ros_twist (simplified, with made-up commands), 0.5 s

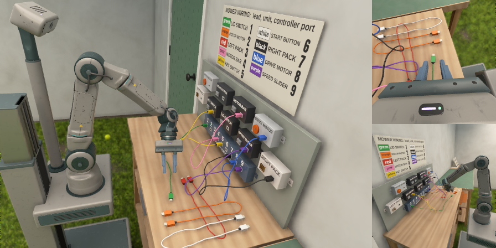R 401 -171 925, -9 -65 -75, -99 13 1, 30. Base. Camera 198 -908 1562, 29 83 -48, 95 -29 7

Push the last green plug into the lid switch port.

twist: {linear: {x: 0.000, y: -0.019, z: -0.014}, angular: {x: 0.00, y: 0.00, z: -0.02}}
gripper: {position: 0.030}
cmd_vel: {linear: {x: 0.000, y: 0.000}, angular: {z: 0.000}}
